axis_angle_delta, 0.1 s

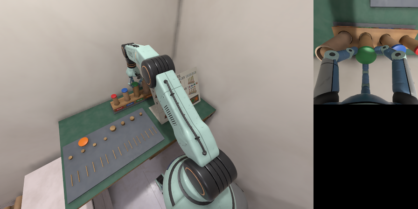R 662 -49 173, 1 2 -100, 50 87 2, 45, tips 0 -29 145, 26 16 146, -27 15 146. Base. Camera 34 168 700, 53 -35 -77, -56 -83 0

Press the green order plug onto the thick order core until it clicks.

position: 0.0 0.0 -0.4; rotation: 0.78 -0.52 -0.36 0.1; gripper: 3.0; thumb: 0.0 2.6 -1.2; index: -3.3 -1.9 -1.9; middle: 3.5 -1.8 -2.1
